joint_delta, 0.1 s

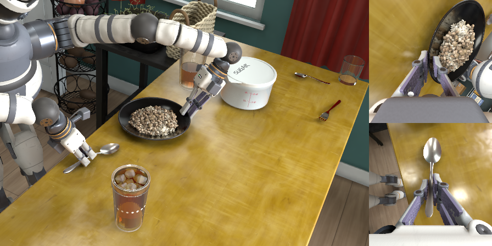R joints 138 24 64 102 126 44 -31, 412 33 26, -2 50 -87, 100 4 0, 9. L joints 137 18 -48 50 48 -104 -73, 434 409 33, -20 -50 -84, -32 -78 54, 11. Torso joints 371. Camera 1265 -554 917, -53 61 -59, 70 71 10

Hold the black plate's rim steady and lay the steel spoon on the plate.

R503500503498503505500491 L502498499504500504497489
